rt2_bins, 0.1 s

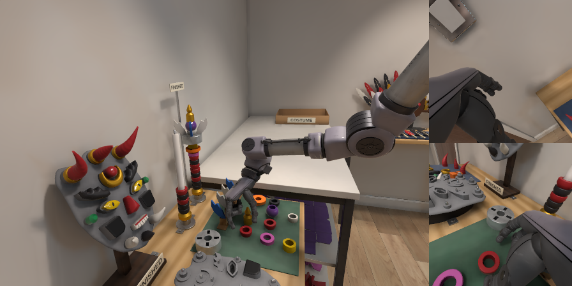R 460 -333 37, -27 33 -91, 85 53 -6, 38, tips 15 10 124, 24 82 126, 5 43 74, -11 40 66, -27 38 60. L 592 424 282, 0 0 -100, -100 0 0, 96, tips 15 12 123, 26 -105 124, 5 -106 125, -16 -106 122, -40 -102 103. Base. Camera 307 264 500, 35 -89 -30, -94 -34 -6

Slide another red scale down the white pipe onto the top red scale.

0 127 130 126 128 128 128 155 128 128 128 128 128 128 128 128 128 128 128 128 128 128 128 128 128 128 128 128 128 0 128 128 128 128 128 128 128 128 128 128 128 128 128 128 128 128 128 128
